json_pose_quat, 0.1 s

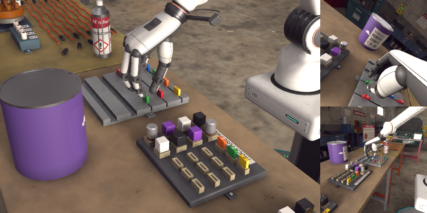R 576 -57 42, 6 -1 -100, 100 -4 6, 16, tips 22 48 177, 34 85 178, 9 85 178, -14 57 94, -31 55 85. Base. Camera 1001 734 532, -43 -74 -52, -87 50 2
{"arm": {"position": [0.576, -0.057, 0.042], "rotation": [0.024, 0.720, 0.693, 0.018], "gripper": 0.016, "thumb": [0.022, 0.048, 0.177], "index": [0.034, 0.085, 0.178], "middle": [0.009, 0.085, 0.178], "ring": [-0.014, 0.057, 0.094], "little": [-0.031, 0.055, 0.085]}, "base": [0.000, 0.000, 0.000]}

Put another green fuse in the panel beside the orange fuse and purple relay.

{"arm": {"position": [0.575, -0.057, 0.037], "gripper": 0.015, "ring": [-0.014, 0.058, 0.094], "little": [-0.030, 0.055, 0.085]}}
